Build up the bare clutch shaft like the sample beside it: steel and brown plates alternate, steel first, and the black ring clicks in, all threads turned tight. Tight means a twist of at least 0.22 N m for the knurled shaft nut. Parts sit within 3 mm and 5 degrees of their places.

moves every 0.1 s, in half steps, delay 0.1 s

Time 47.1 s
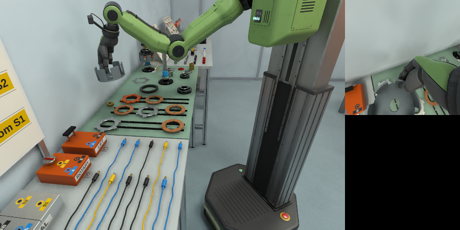C531 R425565457500590457443535574000t514540624i523552624m506555625r490543556e500552479

R495426460503466510500
R498436464503472510500
R500446470501478508500
R501458478502482506500
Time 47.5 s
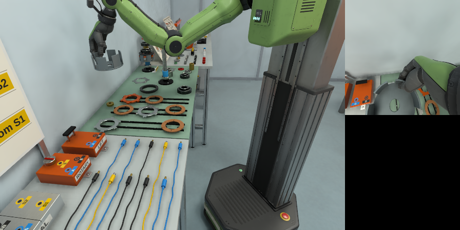C531 R424553451502591459426529561000t514540624i523552624m506555625r490543556e497547475

R501466482502486504500
R501480488
hold
Ri499492497
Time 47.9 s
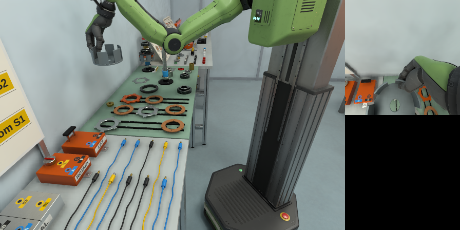C531 R423547449502592461419525554000t514540624i523552624m506555625r490543556e496545473

R502494494498500498500
hold
R502494494
B500500499
